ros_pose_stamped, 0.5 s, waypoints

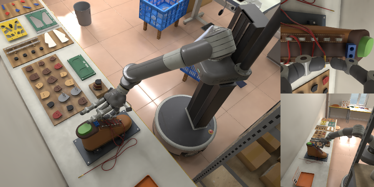R 740 270 196, 61 37 -70, 64 28 71, 8, tips 0 -16 157, 30 125 157, 0 15 160, -30 124 157. Base. Camera 701 771 1128, -16 -55 -82, -98 21 5
pose: {position: {x: 0.7400, y: 0.2704, z: 0.1959}, orientation: {x: 0.490, y: 0.781, z: 0.347, w: 0.173}}
gripper: {position: 0.0082}
thumb: {thumb_x: 0.0000, thumb_y: -0.0162, thumb_z: 0.1574}
index: {index_x: 0.0303, index_y: 0.1245, index_z: 0.1570}
middle: {middle_x: 0.0000, middle_y: 0.0153, middle_z: 0.1602}
ring: {ring_x: -0.0303, ring_y: 0.1244, ring_z: 0.1574}
base: {forward: 0.0000, left: 0.0000, turn_left: 0.000}

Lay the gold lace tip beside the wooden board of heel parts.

pose: {position: {x: 0.7450, y: 0.2466, z: 0.1955}, orientation: {x: 0.462, y: 0.794, z: 0.347, w: 0.190}}
gripper: {position: 0.0076}
thumb: {thumb_x: 0.0000, thumb_y: -0.0159, thumb_z: 0.1575}
index: {index_x: 0.0303, index_y: 0.1250, index_z: 0.1573}
middle: {middle_x: 0.0000, middle_y: 0.0143, middle_z: 0.1601}
ring: {ring_x: -0.0303, ring_y: 0.1248, ring_z: 0.1572}
base: {forward: 0.0001, left: 0.0000, turn_left: -0.001}
